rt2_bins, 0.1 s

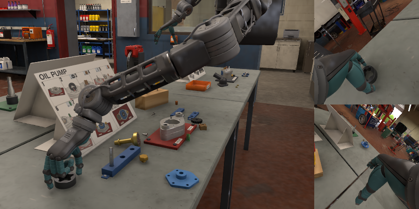R 355 -418 309, 0 0 -100, 100 0 0, 96, tips 15 -12 123, 21 106 124, 4 106 125, -13 107 122. L 568 612 20, 1 1 -100, -56 -83 -1, 47, tips 15 -4 124, 15 -89 125, 6 -44 74, -10 -40 66. Base. Camera 272 1222 417, 8 -95 -29, -100 -8 1

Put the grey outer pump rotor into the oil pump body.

0 128 128 128 128 128 128 0 128 128 128 128 128 128 128 128 128 128 128 128 128 128 128 128 128 128 144 128 122 127 128 132 128 128 128 128 128 128 128 128 128 128
